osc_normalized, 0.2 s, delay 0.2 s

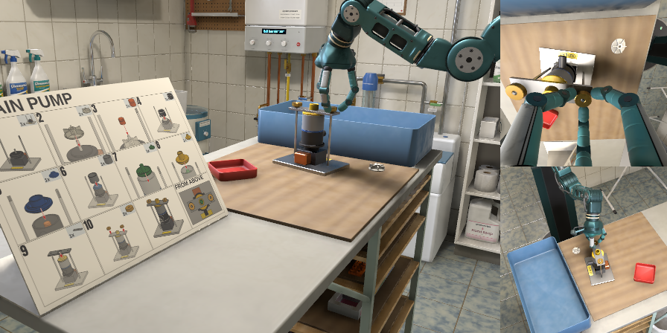R 601 162 177, 0 1 -100, -94 34 0, 28, tips 0 -22 152, 19 11 152, -20 11 153. Base. Camera -91 1160 371, 67 -68 -29, -71 -70 2

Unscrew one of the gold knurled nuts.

[0.000, 0.001, -0.003, 0.001, 0.002, -0.658, 0.69, 0.000, 0.029, 0.000, -0.029, -0.017, 0.000, 0.035, -0.020, -0.006, 0.000, 0.000, 0.000]
